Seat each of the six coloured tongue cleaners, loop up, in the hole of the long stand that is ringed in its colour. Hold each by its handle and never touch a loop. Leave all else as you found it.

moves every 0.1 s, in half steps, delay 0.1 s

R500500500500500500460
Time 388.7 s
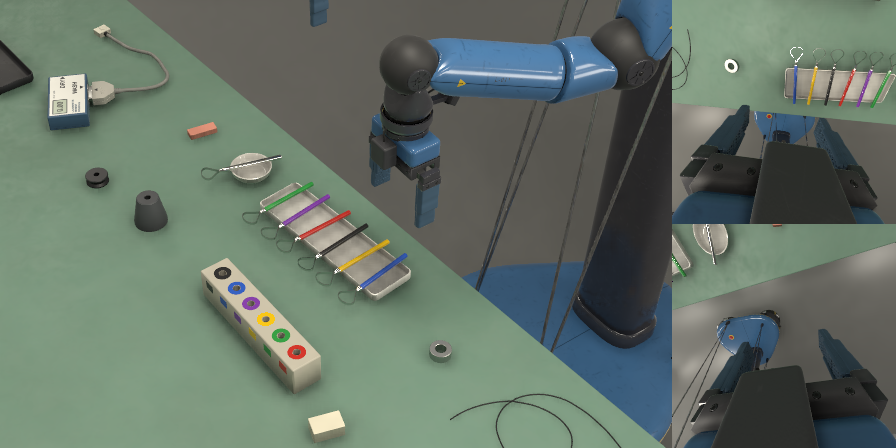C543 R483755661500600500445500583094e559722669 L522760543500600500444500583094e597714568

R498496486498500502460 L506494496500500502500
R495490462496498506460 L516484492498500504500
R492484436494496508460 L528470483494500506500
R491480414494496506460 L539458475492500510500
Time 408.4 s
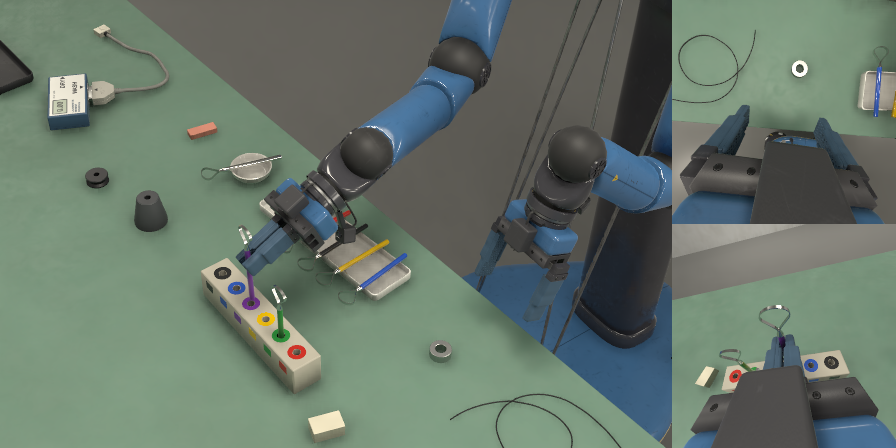C543 R466772522427540445440500580007e548758624 L558783520468592478444500583094e627775574

hold
hold
hold
R500502502
R500504500
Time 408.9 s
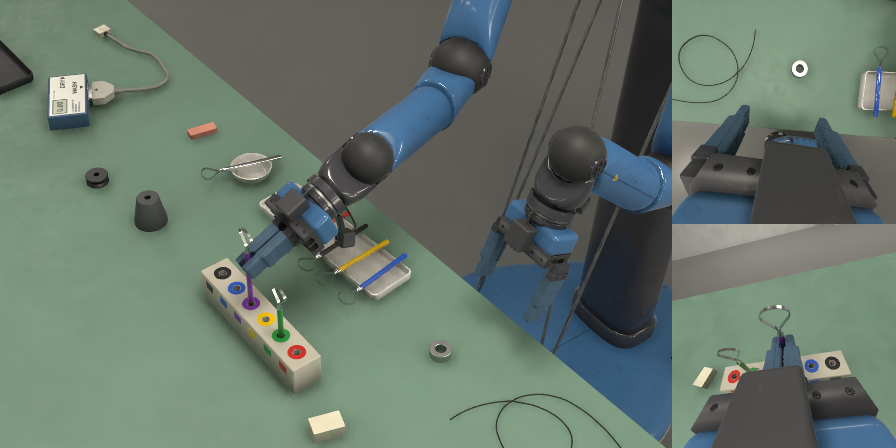C543 R466773522427539445440500580007e548759624 L558783520468592478444500583094e627775574

R500508500
R500510500
R500512502
R500510502
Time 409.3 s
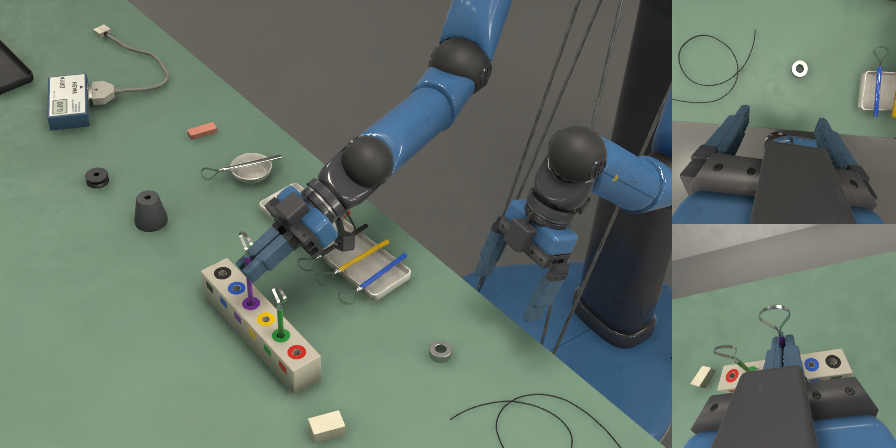C543 R466775522427539445440500580007e549759624 L558783520468592478444500583094e627775574

R500510500
R500510500
R500510500
R502512500
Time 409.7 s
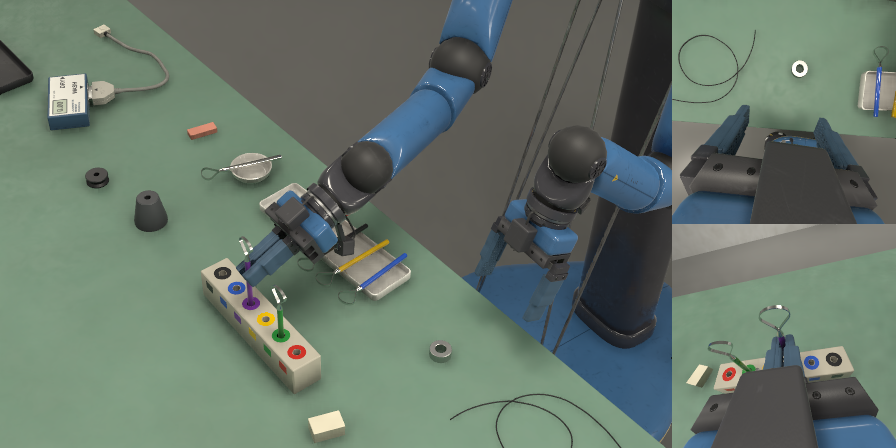C543 R466777522427539445440500580007e549759625 L558783520468592478444500583094e627775574

R502510500
R500510500
R500510500
R500510500
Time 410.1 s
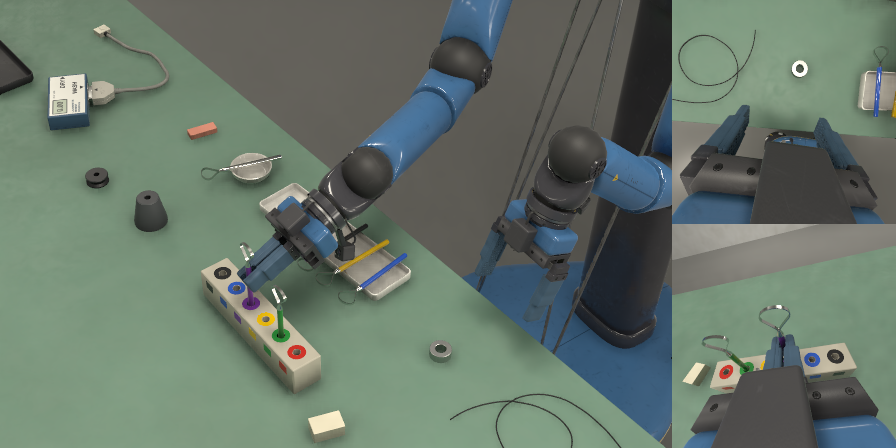C543 R466780522427539445440500580007e549759625 L558783520468592478444500583094e627775574

R500510500
R500510502
R500510502
R500510500
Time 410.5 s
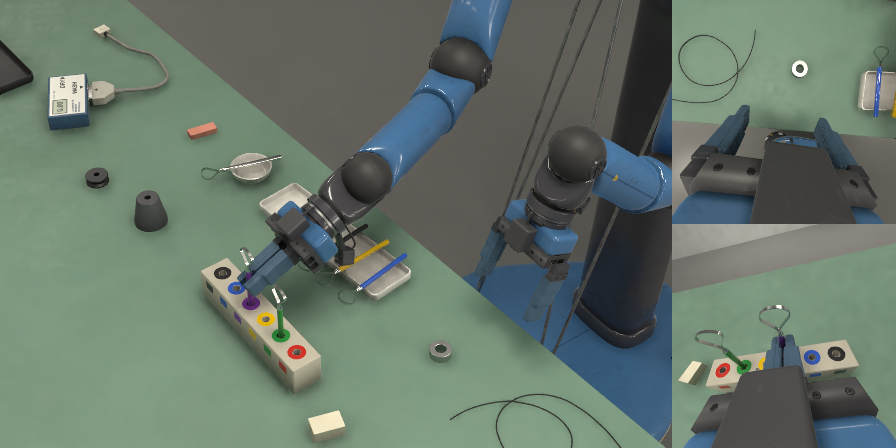C543 R466782523427539445440500580007e549759625 L558783520468592478444500583094e627775574

R500510500
R502510500
R502510500
R500508500500500500513
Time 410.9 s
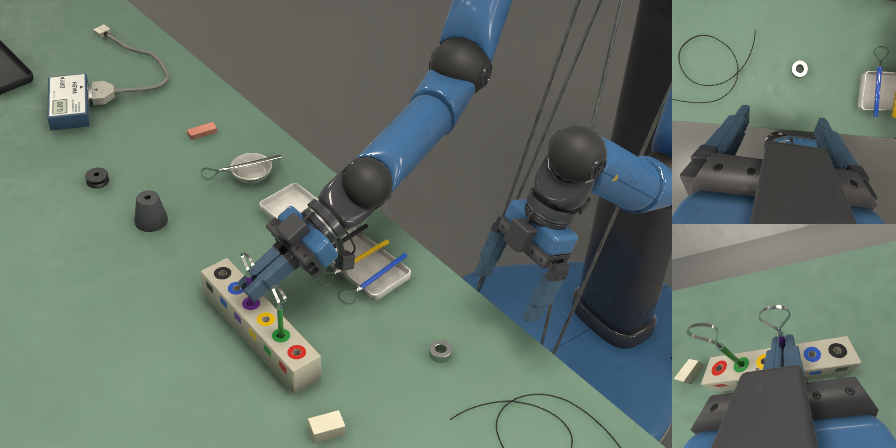C543 R466784522427539445440500580007e549759625 L558783520468592478444500583094e627775574

hold
hold
hold
hold
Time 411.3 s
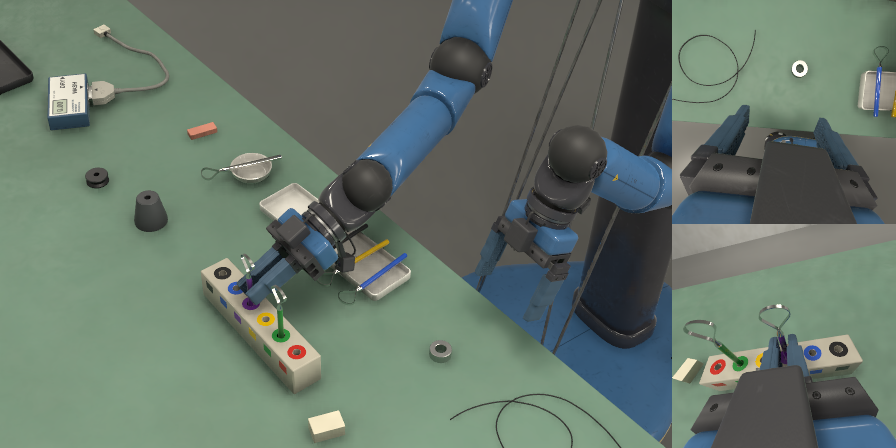C543 R466785522427539445440500580020e549759625 L558783520468592478444500583094e627775574

hold
hold
hold
hold
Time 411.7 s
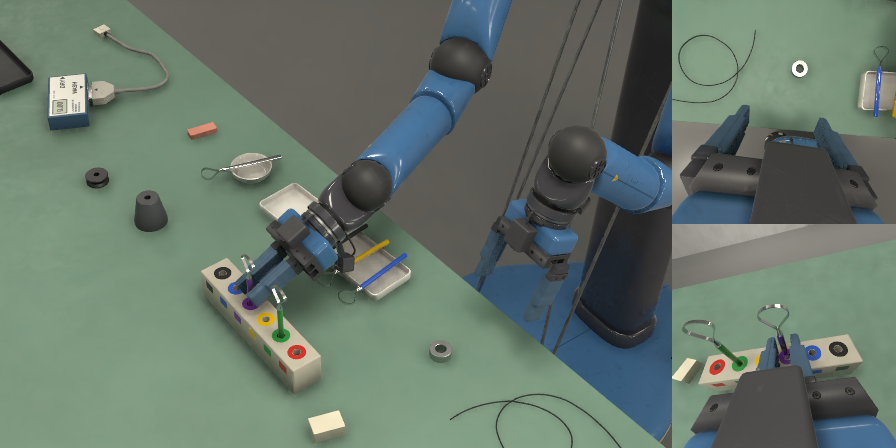C543 R466785522427539445440500580020e549759625 L558783520468592478444500583094e627775574

hold
hold
R512496512506500492500
R529492523512500484500
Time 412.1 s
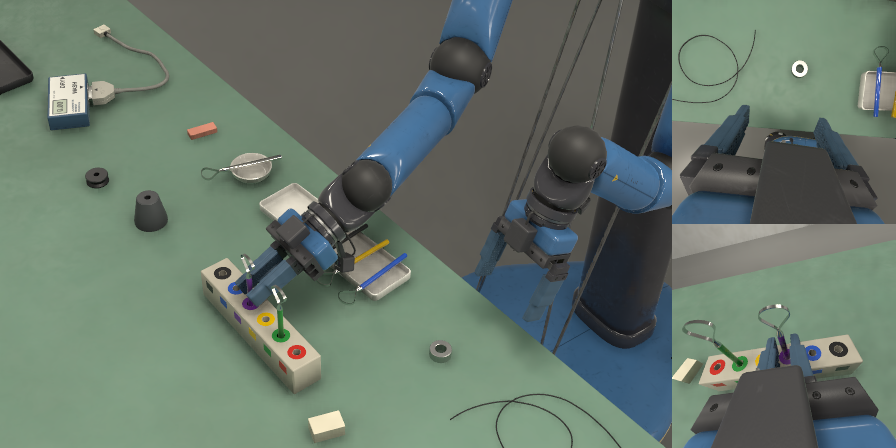C543 R466785523427540445440500580020e549759625 L558783520468592478444500583094e627775574

R545494535517500477500
R555496544521500471500
R554498550523500469500
R544500555523498469500
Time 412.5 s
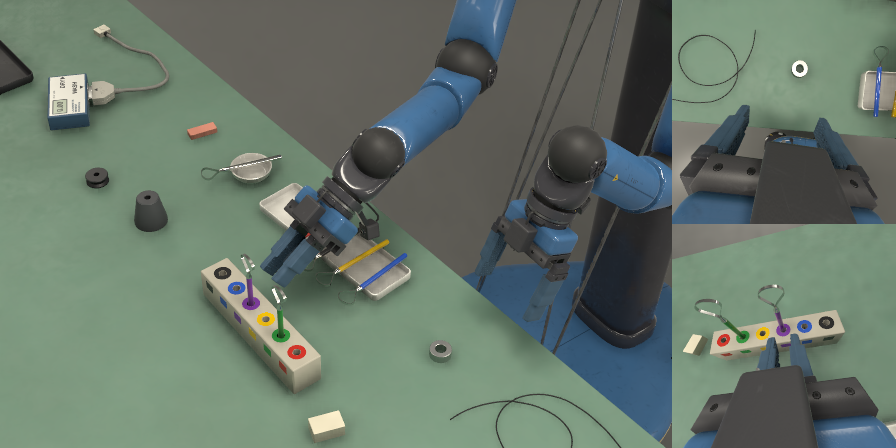C543 R477784531436560452440500580020e552762628 L558783520468592478444500583094e627775574

R534504561525498469500
R528506563525500469500
R524508567523500469500
R522510571523500469500
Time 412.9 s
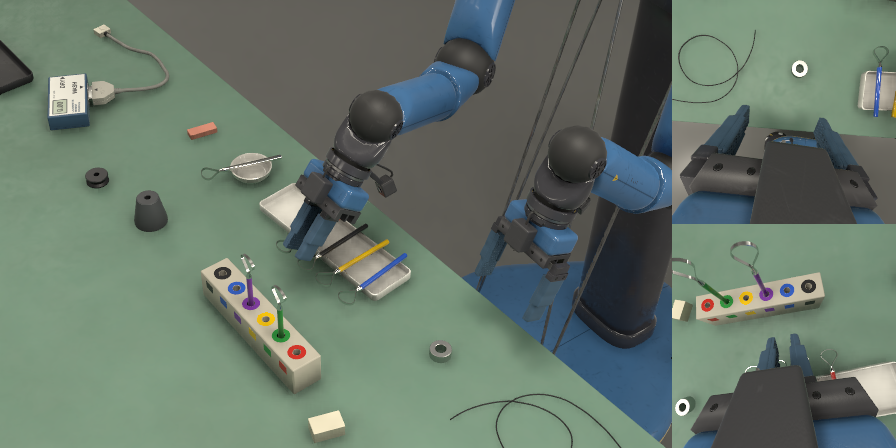C543 R484785544453580464439500579020e551763631 L558783520468592478444500583094e627775574

R520514571525502469500
R516516570525502469500
R512520564523500469500
R510522556523500469500
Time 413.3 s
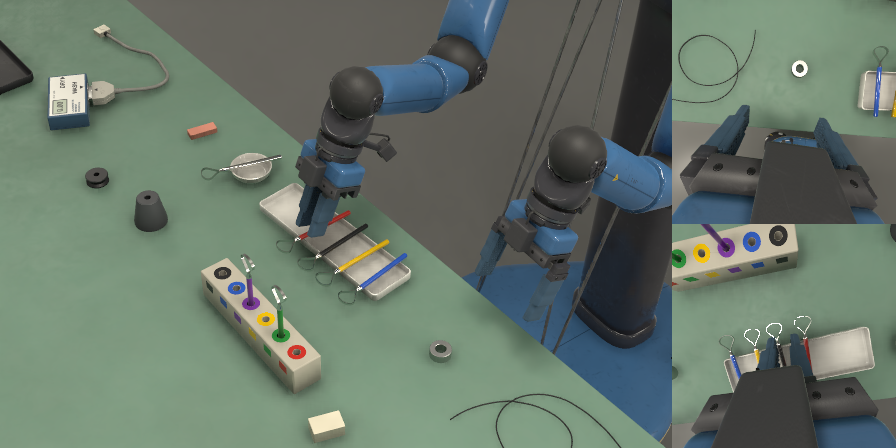C543 R488788560473594479439500579020e548763632 L558783520467592478444500583094e627775574

R507522548525500467500
R503520538525500469500
R501518522521500473500
R498516510517500477500
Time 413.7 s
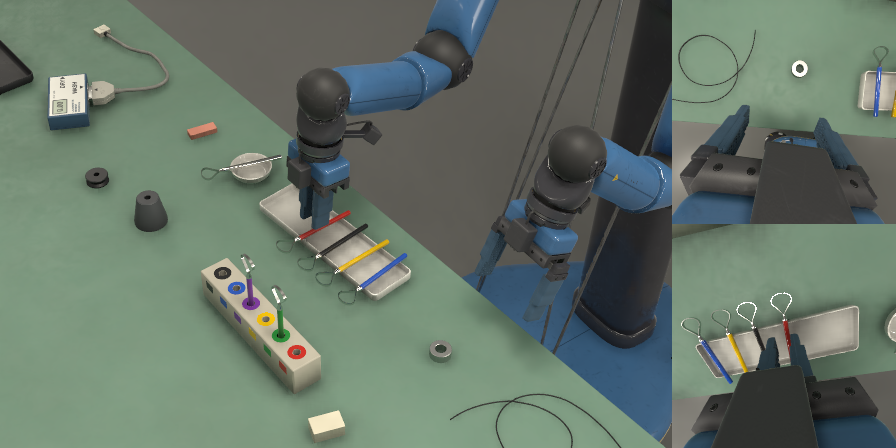C543 R490793569496600496439500579020e542759630 L558783520468592478444500583094e627775574

R500510504512500486500
R500504502
R500502502
hold
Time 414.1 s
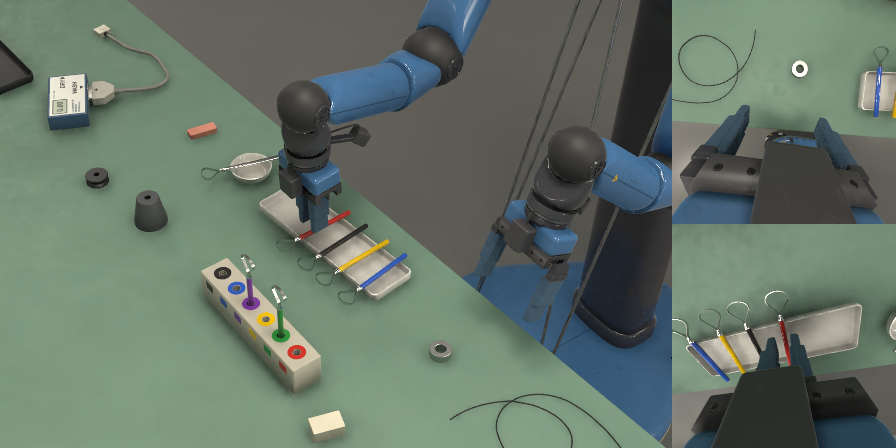C543 R489795570505600503439500579020e537755627 L558783520468592478444500583094e627775574

hold
hold
R502512502508500490500
R504524504517500477500
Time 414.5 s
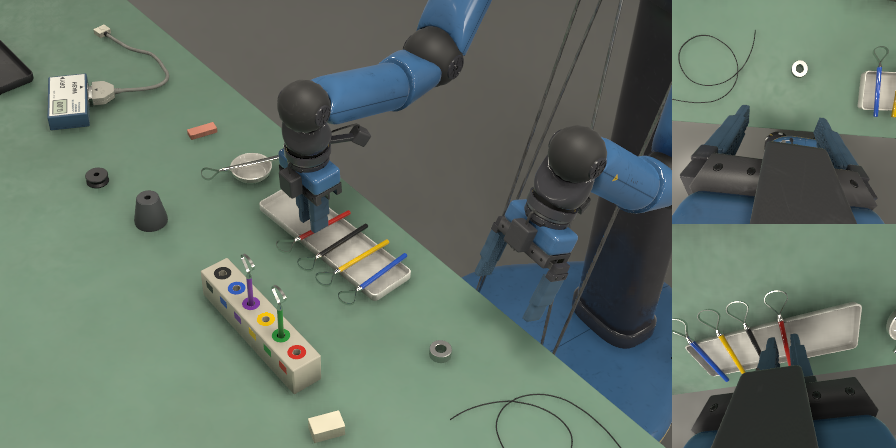C543 R490795570505600504439500579020e537756627 L558783520468592478444500583094e627775574

R504524502519500473500
R502520502519500473500
R502514502519500475500
R502506502517500477500
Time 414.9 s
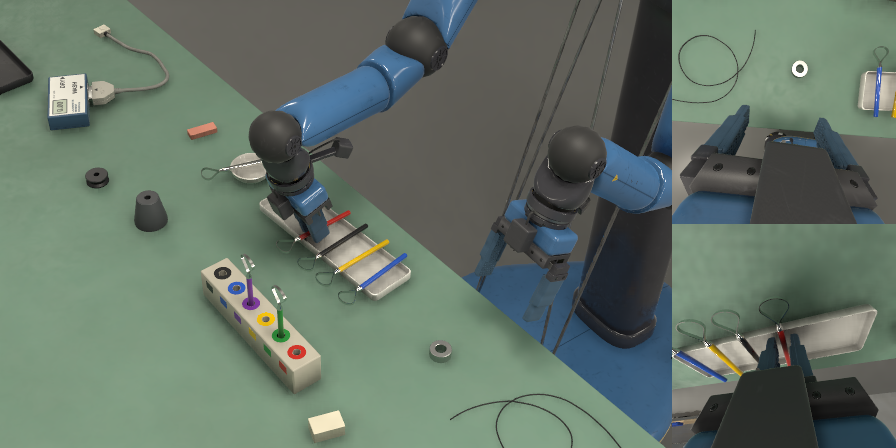C543 R490801571525595519439500579020e530746620 L558783520468592478444500583094e627775574

R502500502512500486500
hold
hold
R502500500500500500480
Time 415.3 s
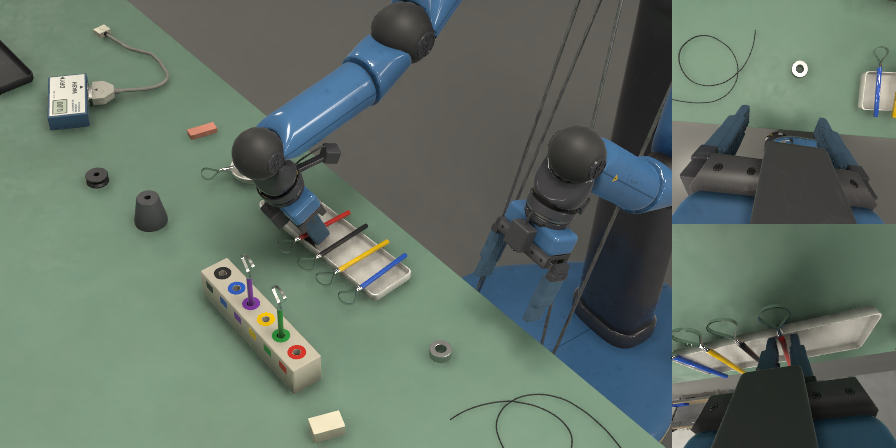C543 R490801571533591526439500579020e524736615 L558783520468592478444500583094e627775574

hold
R500500500
hold
hold
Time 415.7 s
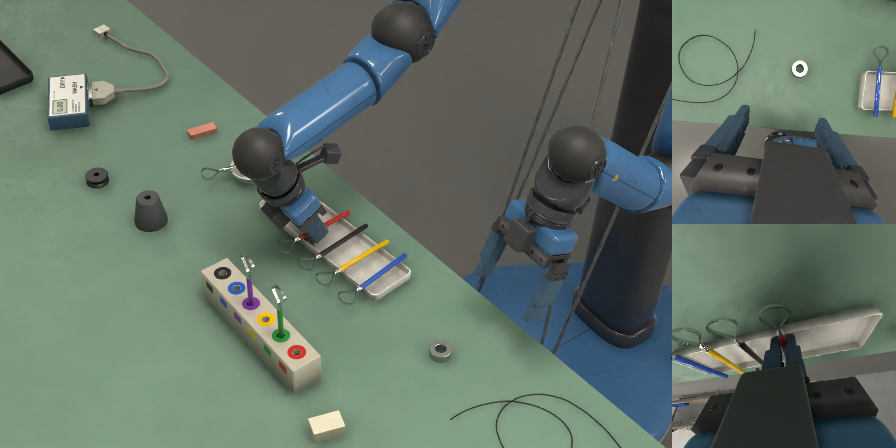C543 R491801571533591526439500579007e524736615 L558783520468592478444500583094e627775574

hold
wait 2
R490486492494500506500
R481474483488500516500
R483466472483500523500
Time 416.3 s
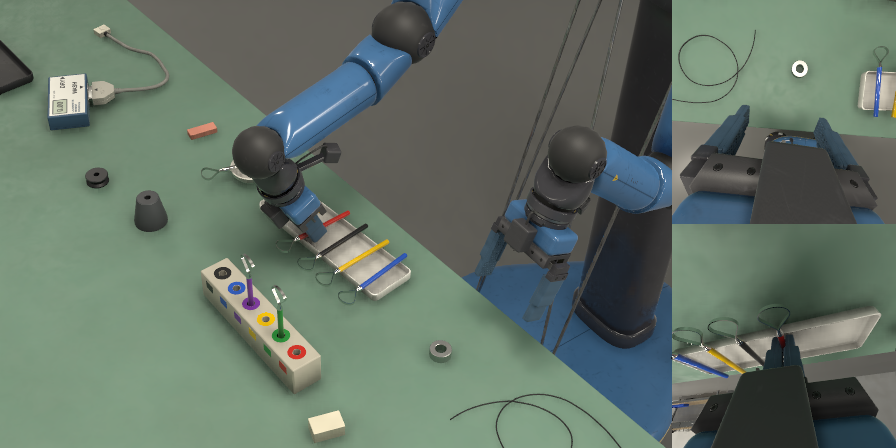C543 R490800570532592524439500579007e524737615 L558783520468592478444500583094e627775574

R489460462479500527500
R492458448477500529500
R496460438477500531500
R500460428477500531500
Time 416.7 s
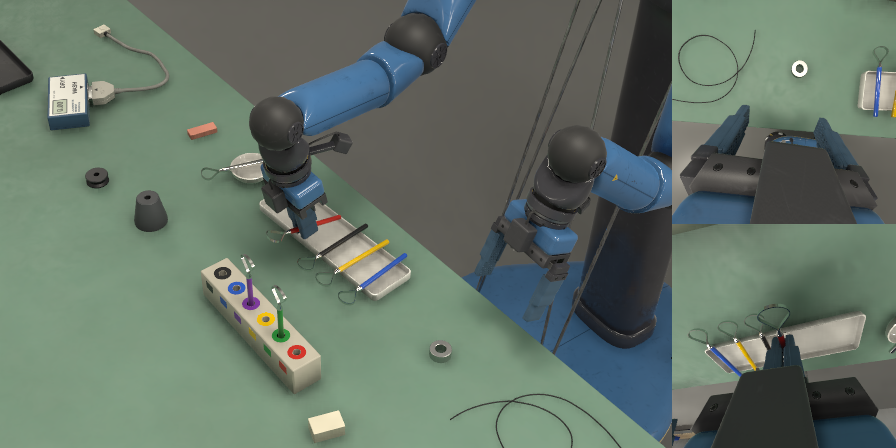C543 R487792562513599509439500579007e530744617 L558783520468592478444500583094e627775574

R506462422477500529500
R507464416477500529500
R509466414477502531500
R511466412477502531500
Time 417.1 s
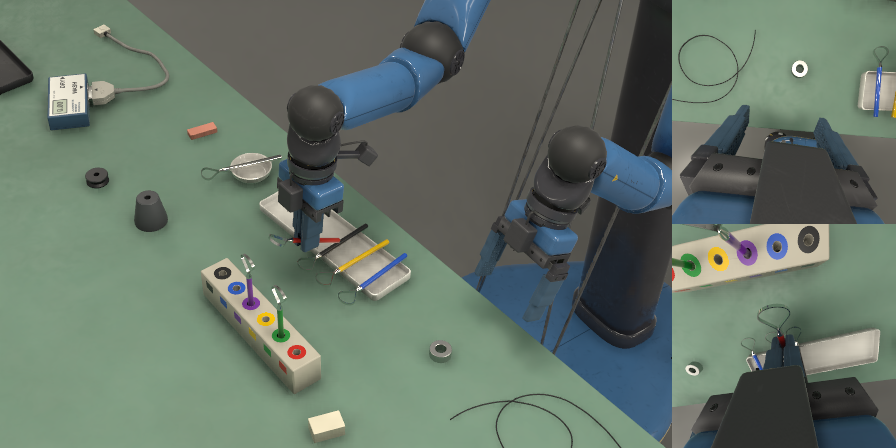C543 R487783544490599492439500579007e537745614 L558783520468592478444500583094e627775574

R513470412477500531500
R511474414477500531500
R508478418477500531500
R504480422477500531500
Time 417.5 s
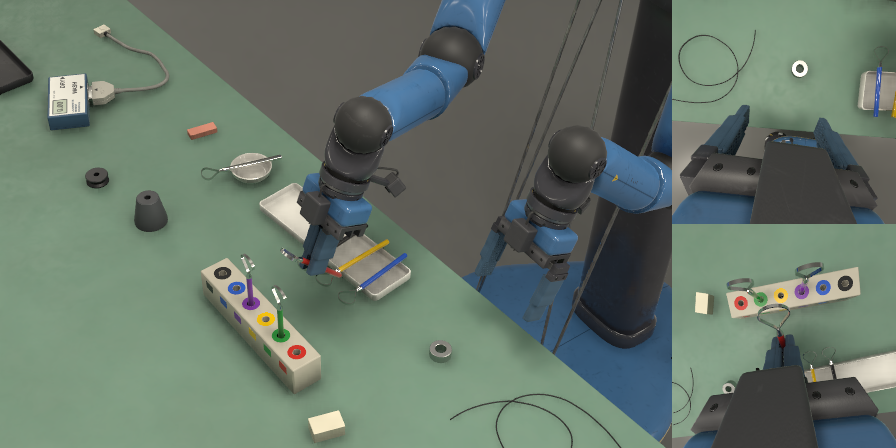C543 R490776525467591475440500580007e544744608 L558783520468592478444500583094e627775574

R500484428477500529500
R494486438477498531500
R490490448475498531500
R483494461475500531500
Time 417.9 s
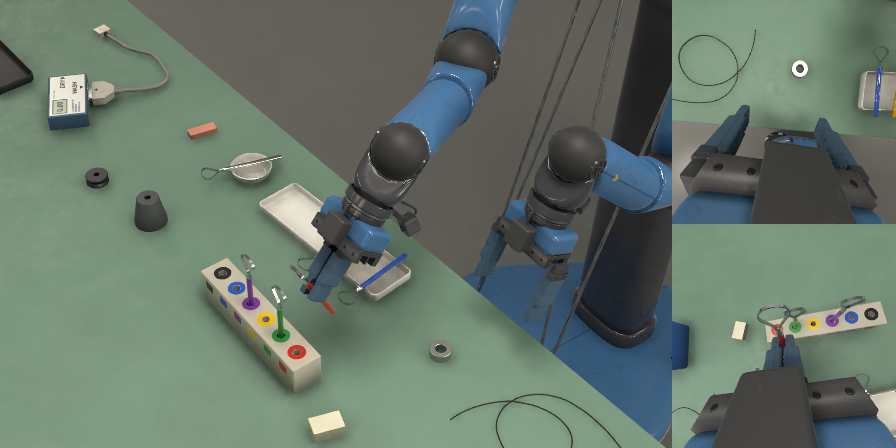C543 R490773509448576461439500580007e549743605 L558783520468592478444500583094e627775574

R477496473477502531500
R477500481479502529500
R480504487481500527500
R484506492485500520500
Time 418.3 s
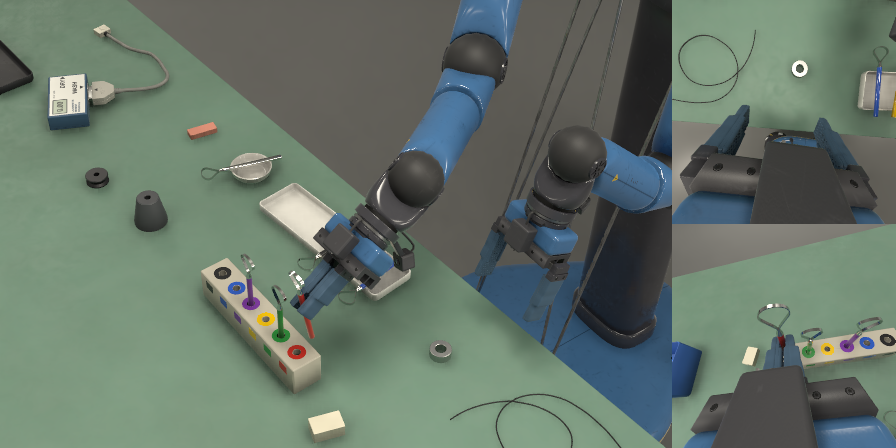C543 R486771501433554449440500580007e552745606 L558783520468592478444500583094e627775574

R490508496490500512500
R496508498496500506500
R498506500
hold
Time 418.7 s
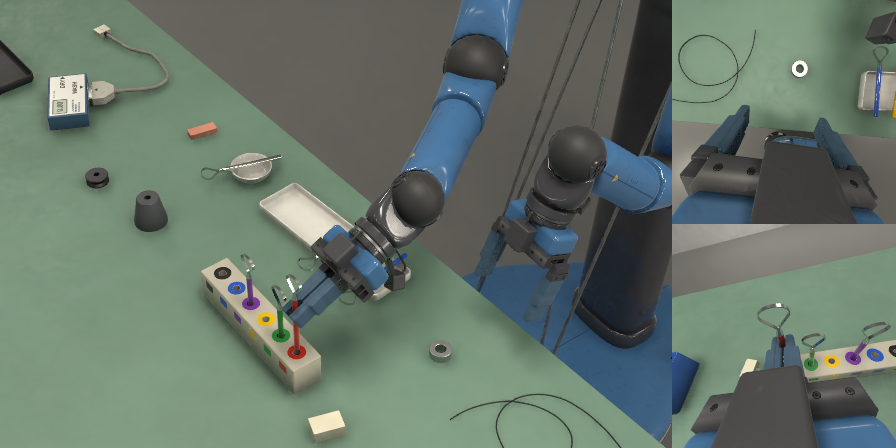C543 R483773500428542445440500580007e552747607 L558783520468592478444500583094e627775574

hold
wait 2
R500502500
R502504500
R502508502
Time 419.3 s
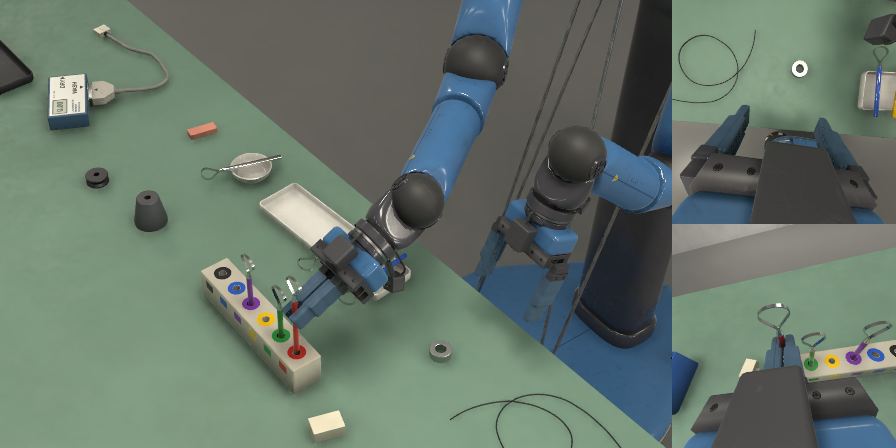C543 R483774500428542446440500580007e552746607 L558783520468592478444500583094e627775574

R500510502
R500510500
R500510500
R500510500
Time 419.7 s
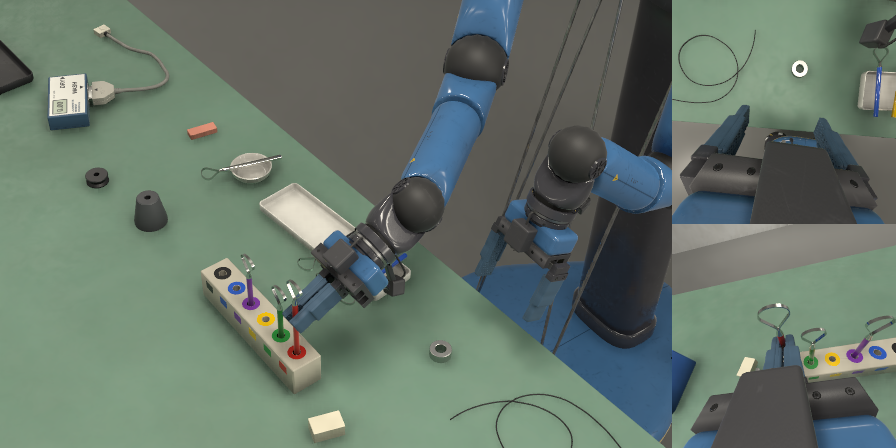C543 R483776500428542446440500580007e552746607 L558783520468592478444500583094e627775574

R500510500
R500510500
R500510502
R502510502
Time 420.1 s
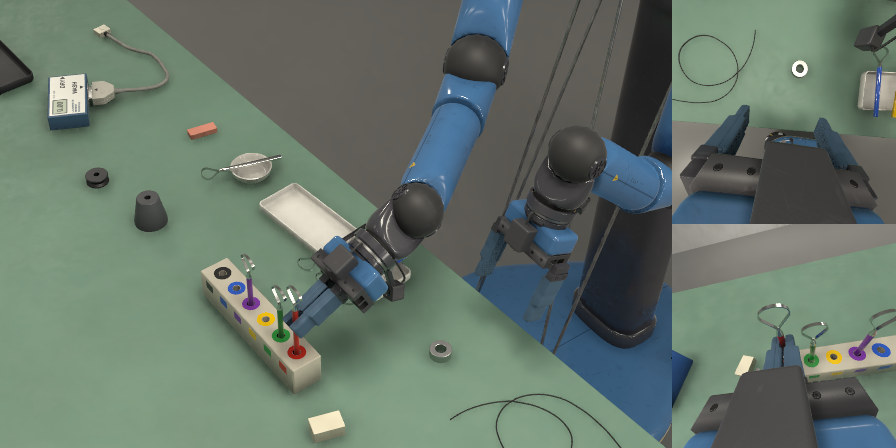C543 R483778500428542446440500580007e552746607 L558783520468592478444500583094e627775574

R502512500
R500512500
R500510500
R500510500
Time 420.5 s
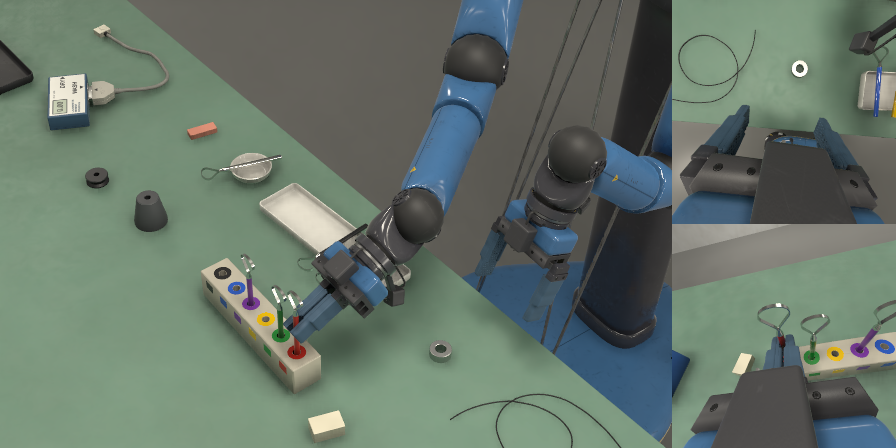C543 R483781500428542445440500580007e552746607 L558783520468592478444500583094e627775574

R500510500
R500510500
R500510500
R500508500
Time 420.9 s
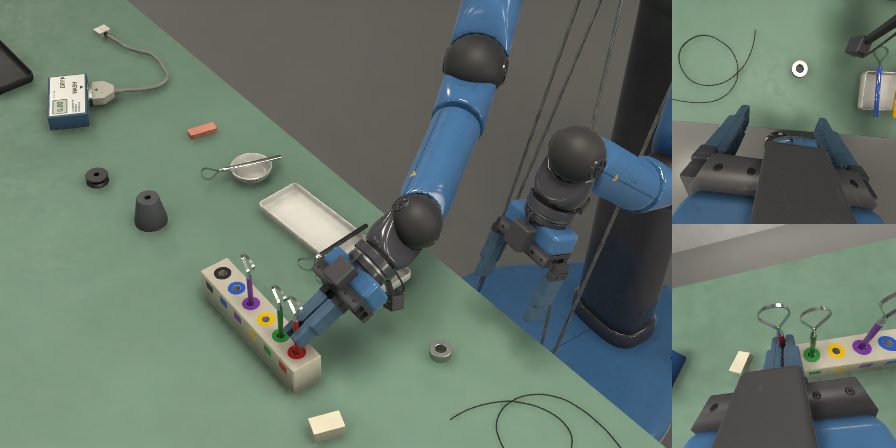C543 R483783500428542446440500580007e552745606 L558783520468592478444500583094e627775574

R500510500
R500510500
R502506500498500500513
R502504502
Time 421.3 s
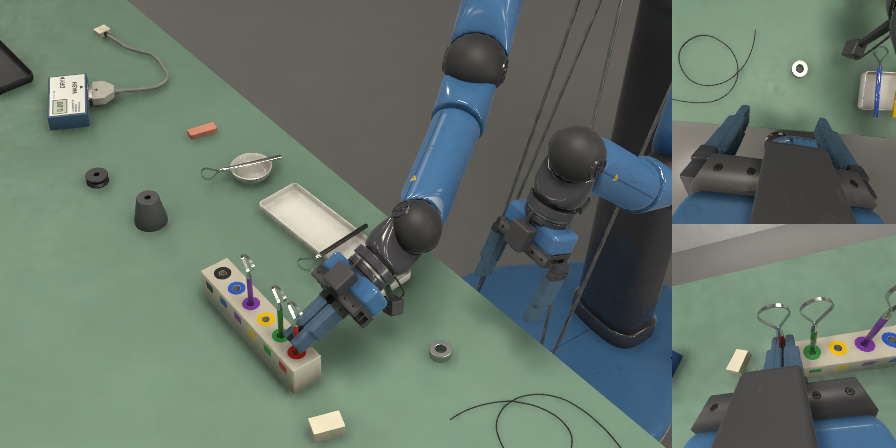C543 R483786500428542446440500580007e552745606 L558783520468592478444500583094e627775574

hold
R500500500
hold
hold
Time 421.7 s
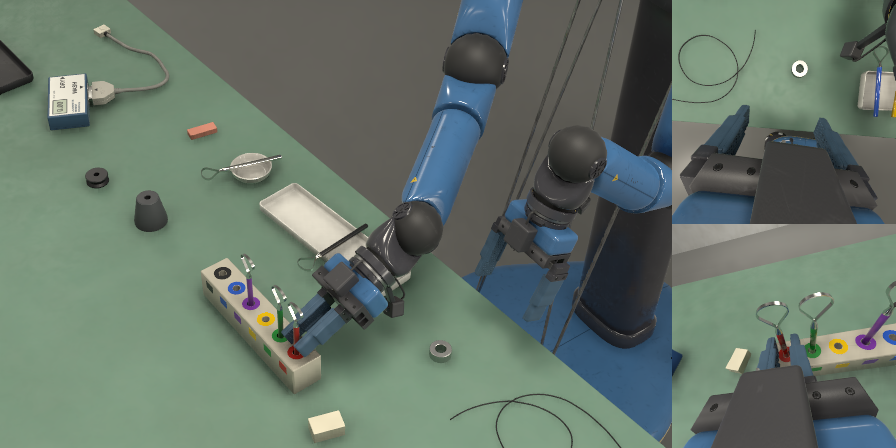C543 R484786500428542445440501580020e552745606 L558783520468592478444500583094e627775574

hold
hold
hold
hold
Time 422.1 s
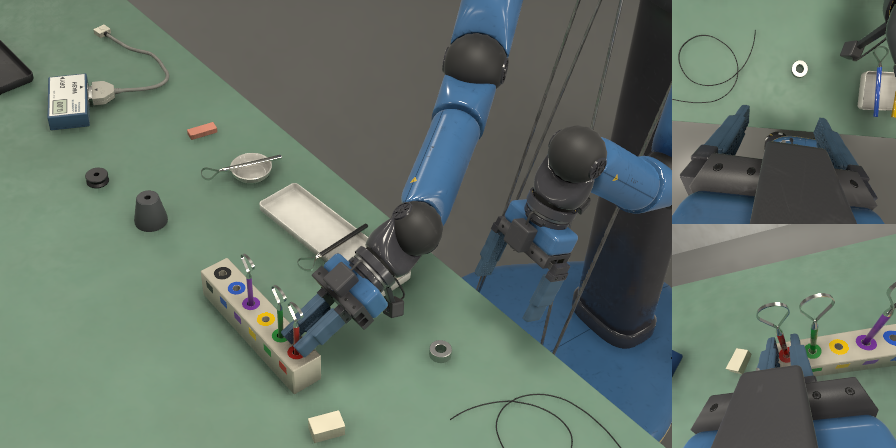C543 R484786500428542445440501580020e552745606 L558783520468592478444500583094e627775574

hold
R512496512508500492500
R527492523516498484500
R545492537519498477500
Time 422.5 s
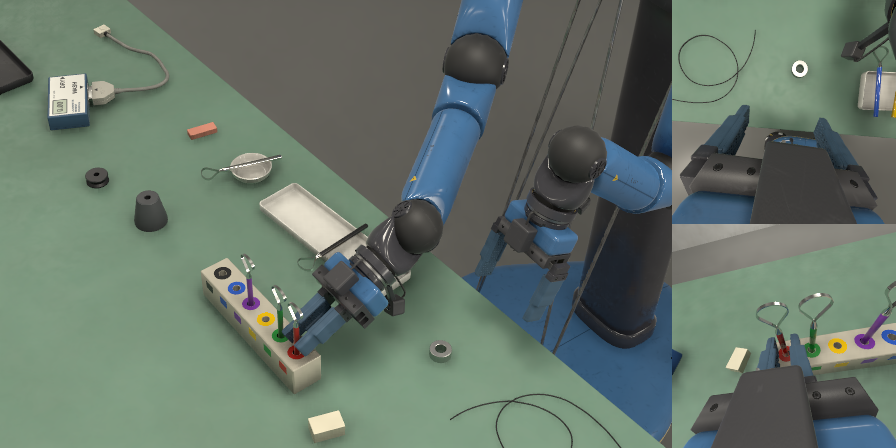C543 R484786501429545446440500580020e552746607 L558783520468592478444500583094e627775574

R555496548523498473500
R552498558525496469500
R538500565525496469500
R524504575525498469500
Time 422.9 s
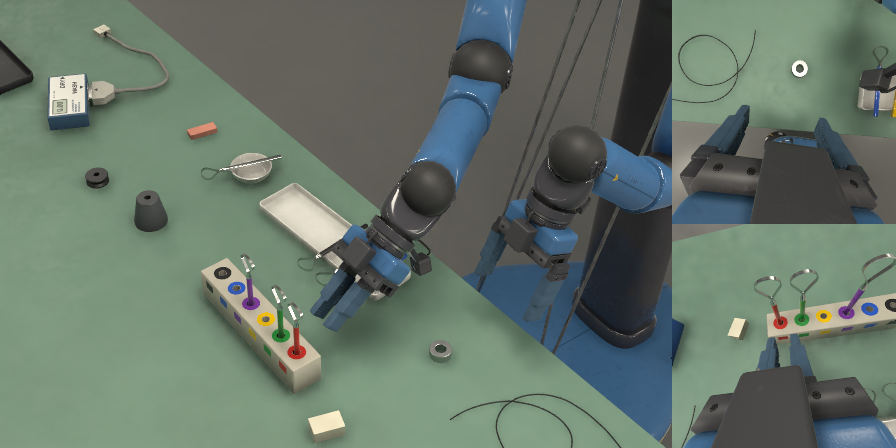C543 R495784511441566454438499578020e555753613 L558783520467592478444500583094e627775574

R514504582525498469500
R509506590525498471500
R505512596525498471500
R503514596525498469500
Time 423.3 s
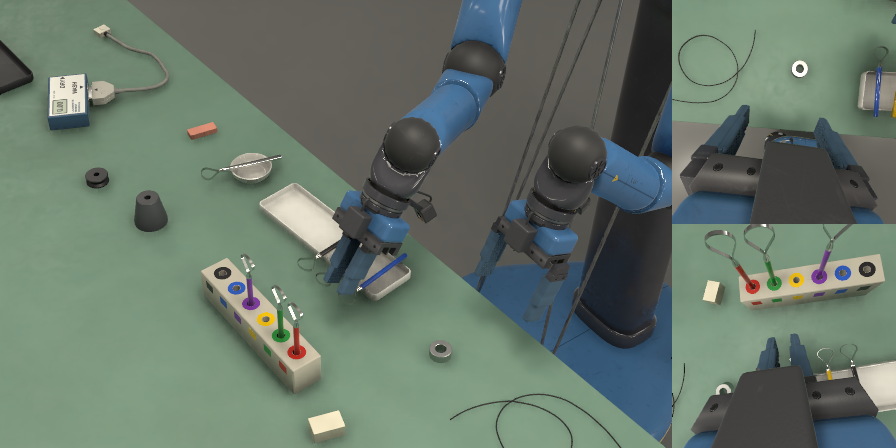C543 R499785529459585467436499577020e553757619 L558783520468592478444500583094e627775574

R501516594527498469500
R497518588527498469500
R494520578527498469500
R492520566527498471500
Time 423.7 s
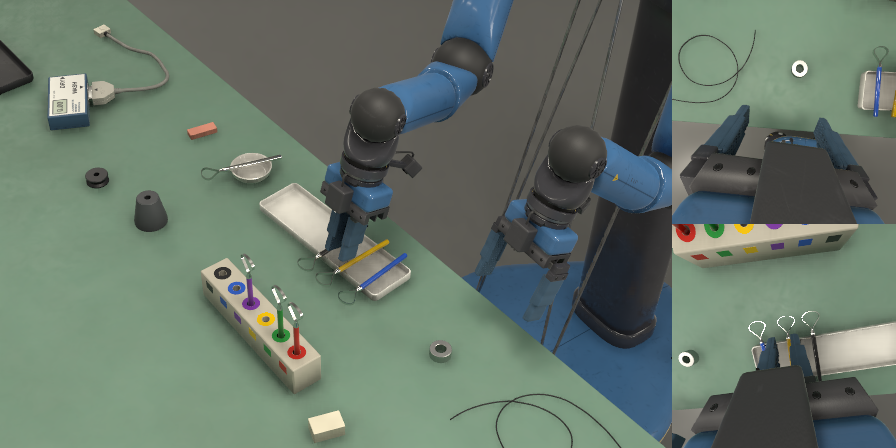C543 R499789549480597483434499575020e548759624 L558783520467592478444500583094e627775574

R492520552525498471500
R493518534523500473500
R495514518519500477500
R498510506512498488500
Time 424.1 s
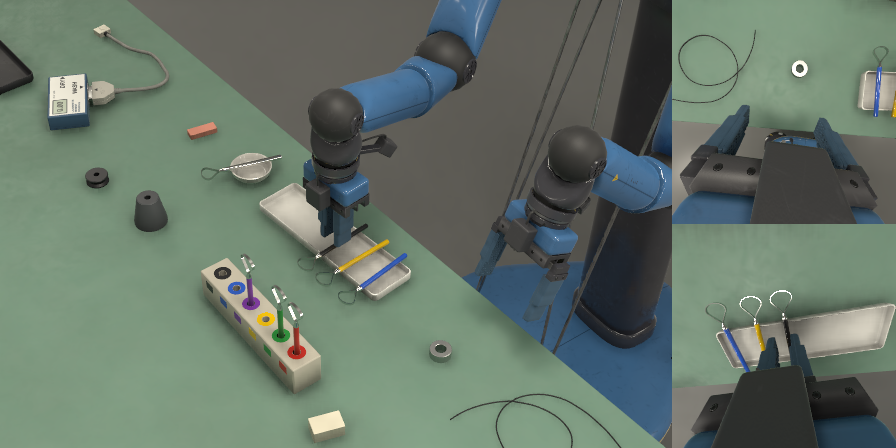C543 R498793560502600501433500574020e541755623 L558783520468592478444500583094e627775574

R498506502504500496500
hold
hold
hold
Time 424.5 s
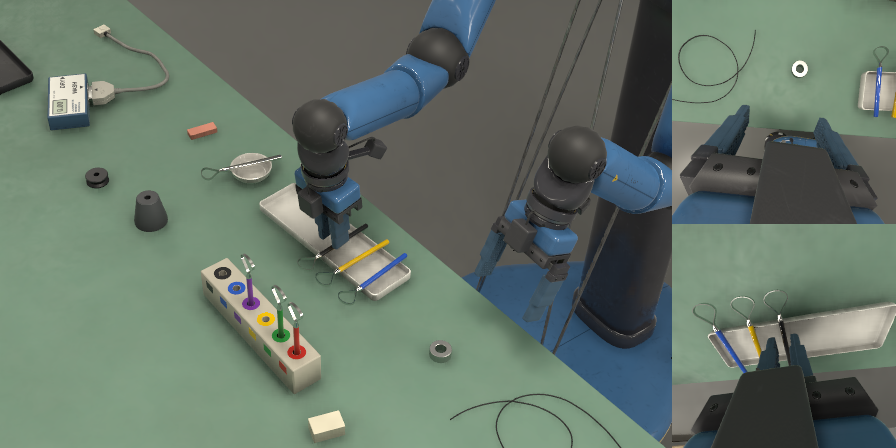C543 R497795561508599507432500574020e539752621 L558783520468592478444500583094e627775574

hold
R502512500508500492500
R504524502517500481500
R504526504519500479500
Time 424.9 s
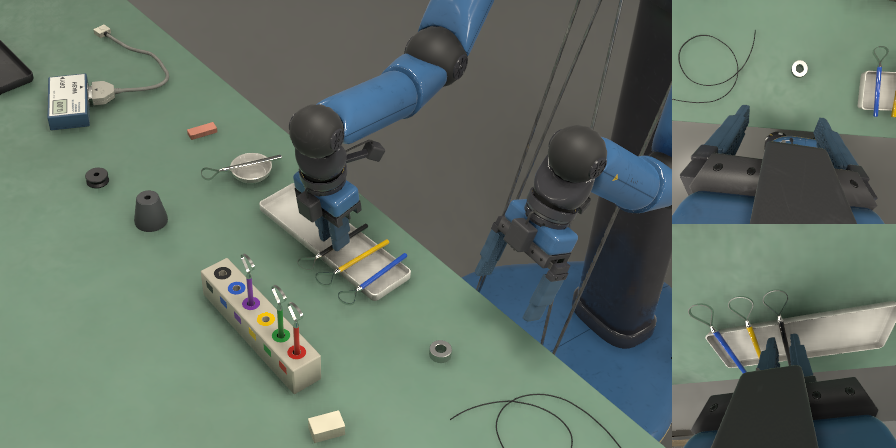C543 R498797561513599511432500574020e538751620 L558783520468592478444500583094e627775574

R502520504519500479500
R502512502517500479500
R502504500515500482500
R502502502512500490500
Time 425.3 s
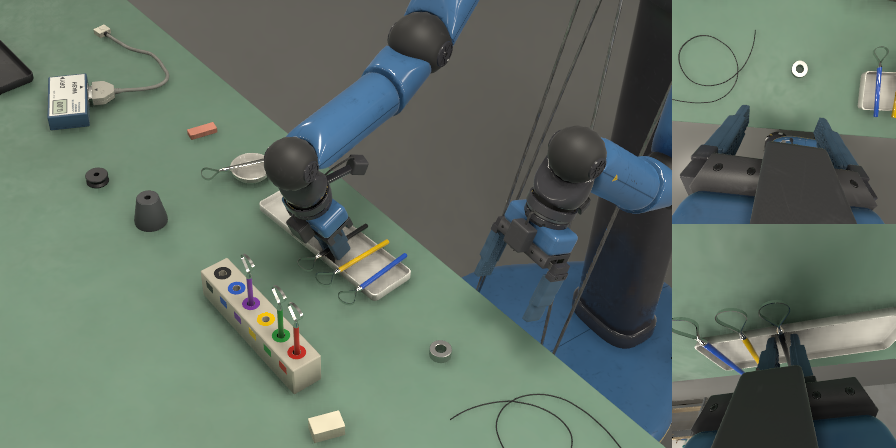C543 R498801562528593525433501574020e531739612 L558783520468592478444500583094e627775574

R500500502504500496500
hold
R500498500500500500480
hold
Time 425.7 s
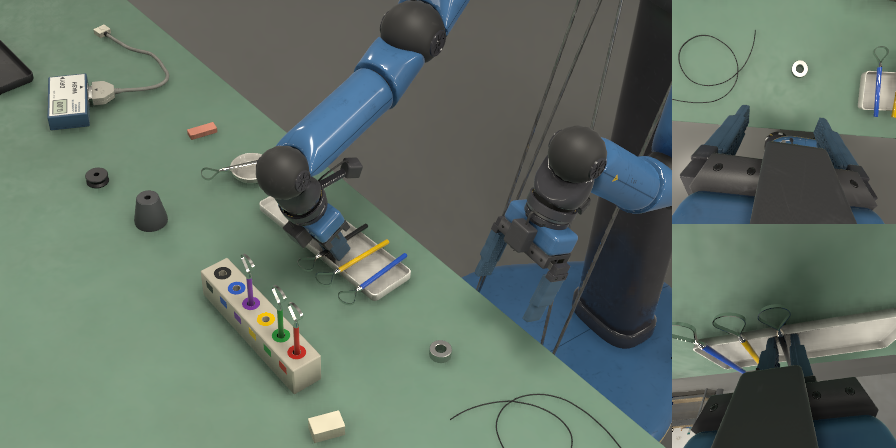C543 R498801562531591528433500574020e527732608 L558783520468592478444500583094e627775574

hold
hold
hold
hold
R492486494494500508500
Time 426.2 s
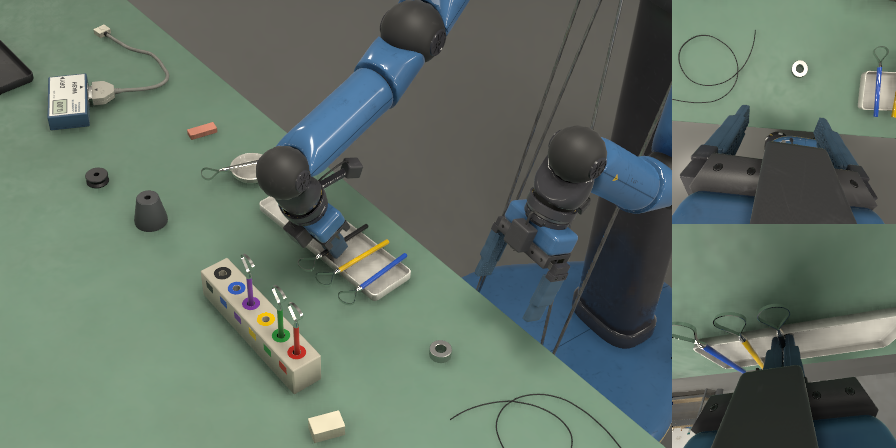C543 R498801562531591528433500574007e527731608 L558783520468592478444500583094e627775574

R484470486486500516500
R482462487481500523500
R480458487479502527500
R476458485477502527500
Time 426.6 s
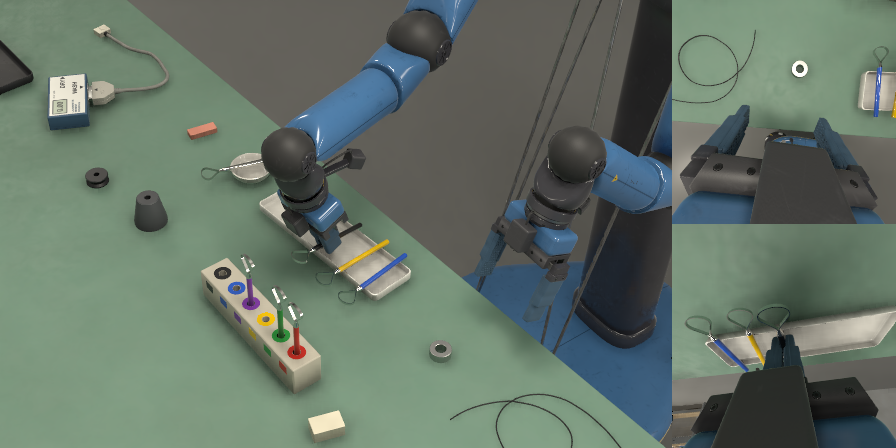C543 R495796560521596520433500574007e531740612 L558783520468592478444500583094e627775574

R469458483477502529500
R463460483477502529500
R461462483477502529500
R459464481475502529500
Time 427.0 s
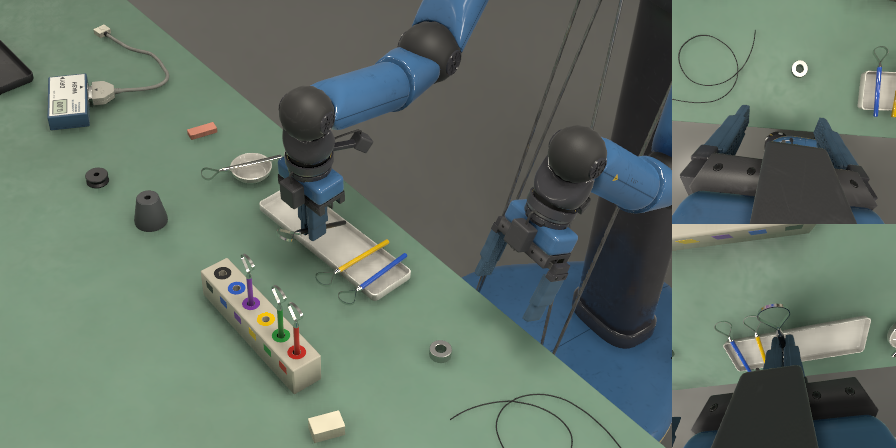C543 R489786556500600502434499575007e535747617 L558783520468592478444500583094e627775574

R457466481475502529500
R453470479477502529500
R453474479477502529500
R453476477475502529500
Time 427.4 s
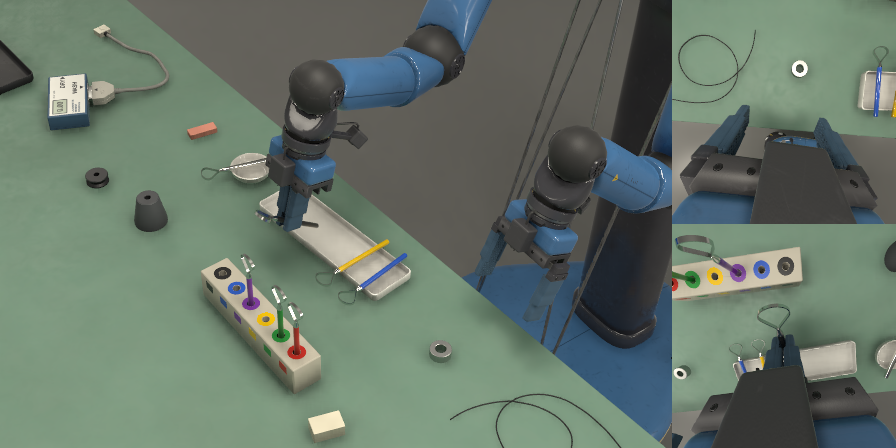C543 R479779552478596484436498576007e537751621 L558783520468592478444500583094e627775574

R455478477475502529500
R455480477475502531500
R455484477475502531500
R457488477477502529500
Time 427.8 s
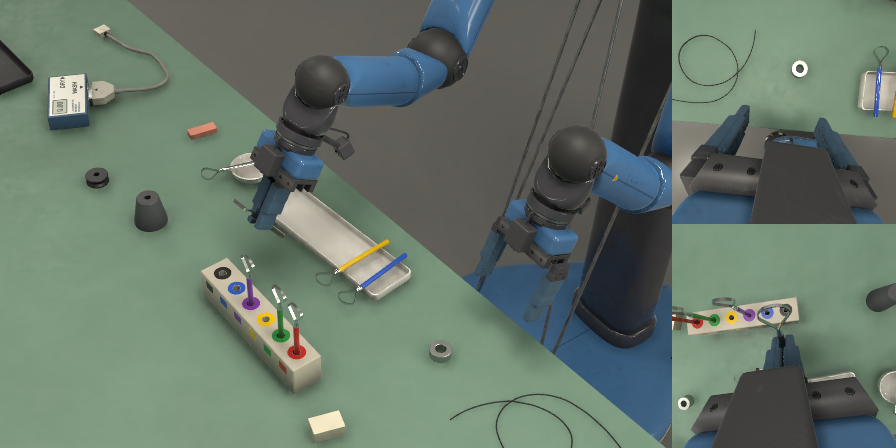C543 R469774547457584467437499578007e539755625 L558783520468592478444500583094e627775574

R461490477477502529500
R467494479475502529500
R471498479475502531500
R473500483477502529500
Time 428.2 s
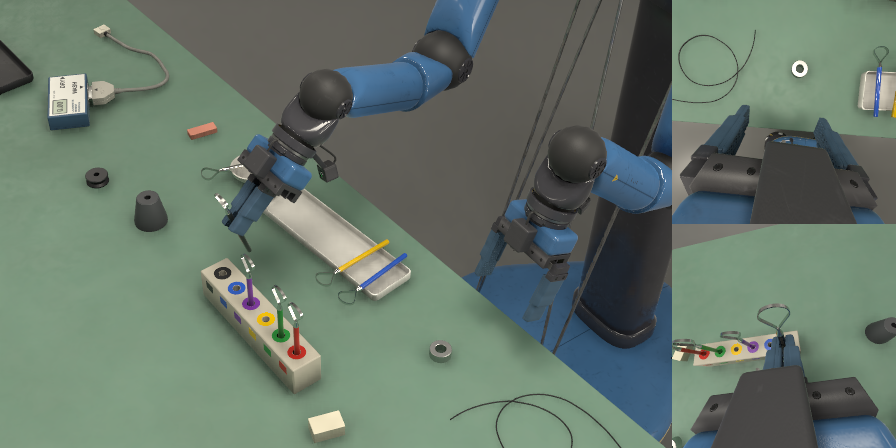C543 R460772542440566454439499579007e542758629 L558783520468592478444500583094e627775574

R480502485479502525500
R486506488483502519500
R494508494490500512500
R498506498496500506500
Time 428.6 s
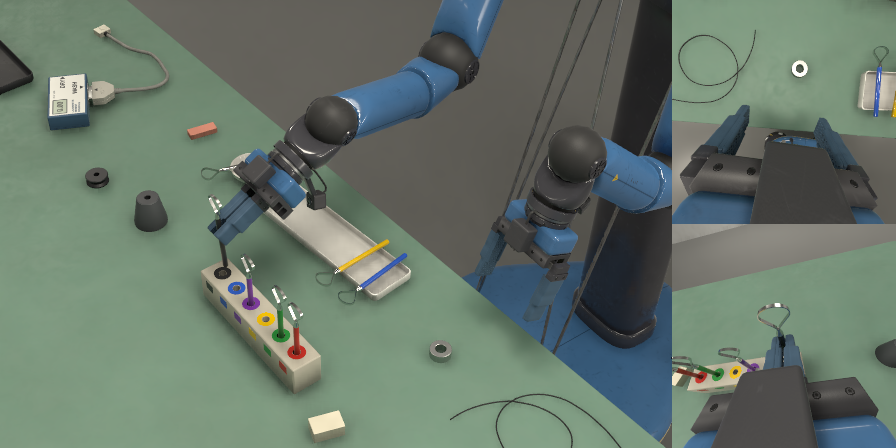C543 R455772538429545446440500580007e545761632 L558783520468592478444500583094e627775574

R500504500498500502500
hold
hold
R500500500
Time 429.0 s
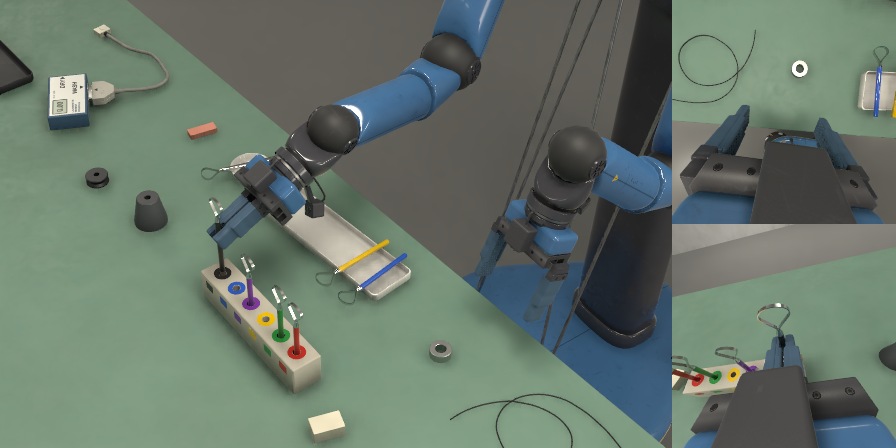C543 R455773538428542445440500580007e545762633 L558783520468592478444500583094e627775574

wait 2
R500502500
R500506500
R500510500
R500510500
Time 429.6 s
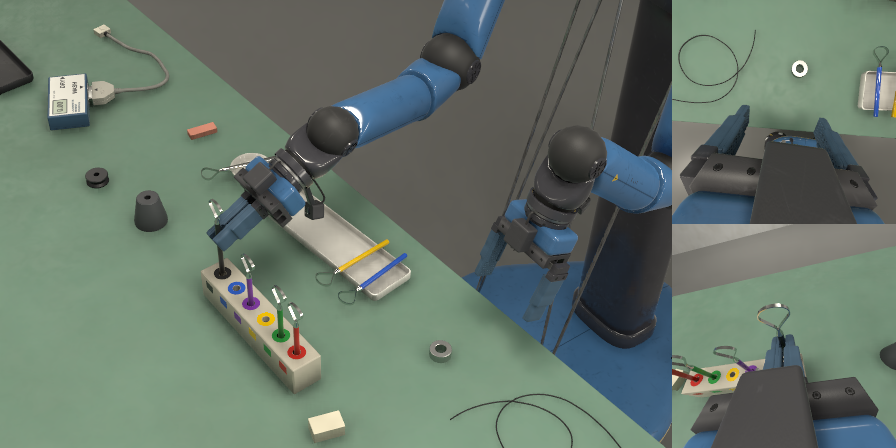C543 R455774538428542445440500580007e545762632 L558783520468592478444500583094e627775574

R500510500
R500510500
R500510502
R502510502
